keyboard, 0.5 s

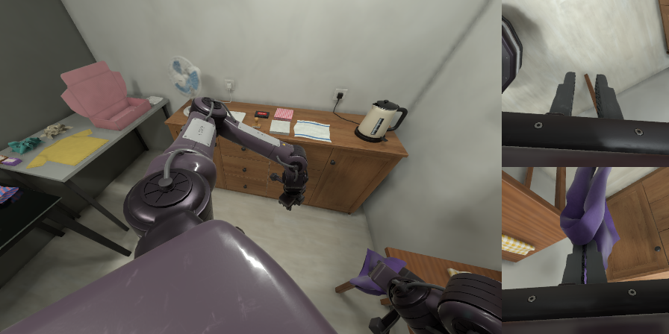R 370 532 98, 42 82 39, -68 0 73, 3. L 174 635 384, 15 98 10, 72 -17 68, 23. Base. Head 57 46. Camera 1477, 0 72 70, 100 0 0

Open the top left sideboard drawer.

R> s2 z2 L> r1 s2 B 6 7 0.8
